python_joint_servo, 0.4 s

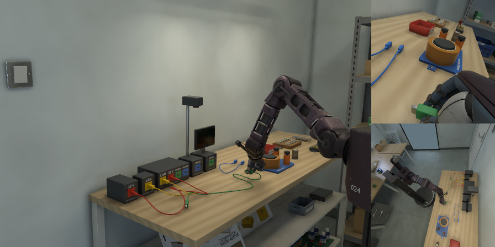R joints 6 125 -78 112 -114 48 8, 75 -630 43, 15 -38 -91, -94 -35 -1, 7, tips 12 29 105, 20 48 106, 5 49 106, -8 36 47, -18 35 43. Torso joints 572. Base. Camera 1004 676 574, -41 -89 -20, -91 42 1
arm.servo_j([0.107, 2.185, -1.368, 1.952, -1.990, 0.842, 0.144])
arm.gripper.move(0.007)
arm.move_thumb(0.012, 0.029, 0.105)
arm.move_index(0.020, 0.048, 0.106)
arm.move_middle(0.005, 0.049, 0.106)
arm.move_ring(-0.008, 0.036, 0.047)
arm.move_little(-0.018, 0.035, 0.043)
torso.move(0.572)
base.move(0.000, 0.000, 0.000)

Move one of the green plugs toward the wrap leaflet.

arm.servo_j([0.108, 2.105, -1.433, 1.894, -2.055, 0.817, 0.210])
arm.gripper.move(0.000)
arm.move_thumb(0.014, 0.043, 0.100)
arm.move_index(0.018, 0.041, 0.103)
arm.move_middle(0.005, 0.043, 0.102)
arm.move_ring(-0.008, 0.037, 0.047)
